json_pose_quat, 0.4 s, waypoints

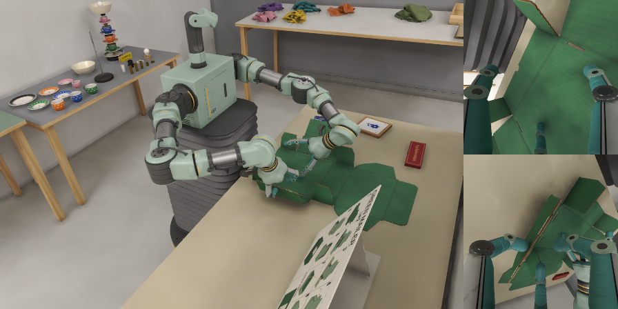R 493 -226 108, -1 48 -88, -1 88 48, 43, tips 0 -29 133, 26 15 132, -26 15 132. L 466 11 45, -70 0 -72, 35 87 -35, 142, tips 0 82 146, 71 -41 147, -70 -41 146. Base. Camera 904 -1035 878, -49 66 -58, 84 54 -8
{"right": {"position": [0.493, -0.226, 0.108], "rotation": [0.002, 0.005, -0.968, -0.249], "gripper": 0.043, "thumb": [0.000, -0.029, 0.133], "index": [0.026, 0.015, 0.132], "middle": [-0.026, 0.015, 0.132]}, "left": {"position": [0.466, 0.011, 0.045], "rotation": [0.363, -0.236, -0.896, 0.097], "gripper": 0.142, "thumb": [0.000, 0.082, 0.146], "index": [0.071, -0.041, 0.147], "middle": [-0.070, -0.041, 0.146]}, "base": [0.000, 0.000, 0.000]}

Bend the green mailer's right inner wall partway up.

{"right": {"position": [0.491, -0.150, 0.138], "rotation": [0.000, 0.005, -0.993, -0.114], "thumb": [0.000, -0.028, 0.133], "index": [0.026, 0.015, 0.133], "middle": [-0.026, 0.015, 0.133]}, "left": {"position": [0.464, 0.012, 0.036], "rotation": [0.369, -0.235, -0.894, 0.101], "thumb": [0.000, 0.081, 0.147], "index": [0.070, -0.040, 0.147], "middle": [-0.084, -0.035, 0.142]}}
